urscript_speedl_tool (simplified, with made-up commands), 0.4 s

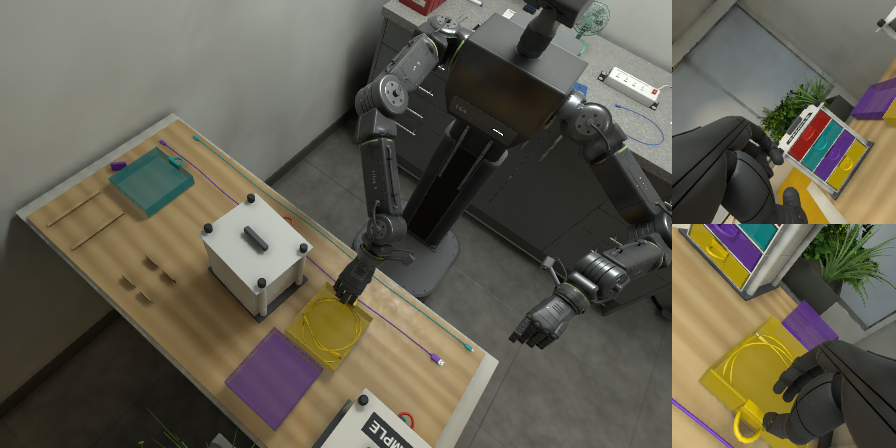R 170 920 351, 0 100 0, -56 0 -83, 19, tips 13 24 104, 17 55 105, 3 55 105, -11 56 102, -23 57 92. L 462 753 212, -34 86 -38, 75 50 44, 15, tips 14 -20 90, 14 -59 92, 5 -36 62, -8 -34 55, -18 -33 50. Base. Camera 1010, 12 85 51, 99 -14 0

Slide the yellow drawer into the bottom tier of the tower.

right: speedl(in_tool([0.000, 0.000, 0.040, 0.00, 0.00, 0.00]), a=5)
right: rq_move(194)
right: set_thumb([0.000, 0.000, 0.000])
right: set_index([0.000, 0.000, 0.000])
right: set_middle([0.000, 0.000, 0.000])
right: set_ring([0.000, 0.000, 0.000])
right: set_little([0.000, 0.000, 0.000])
left: speedl(in_tool([0.000, 0.000, 0.000, 0.00, 0.00, 0.00]), a=5)
left: rq_move(207)
left: set_thumb([0.000, 0.000, 0.000])
left: set_index([0.000, 0.000, 0.000])
left: set_middle([0.000, 0.000, 0.000])
left: set_ring([0.000, 0.000, 0.000])
left: set_little([0.000, 0.000, 0.000])
set_base([0.000, 0.000, 0.000])
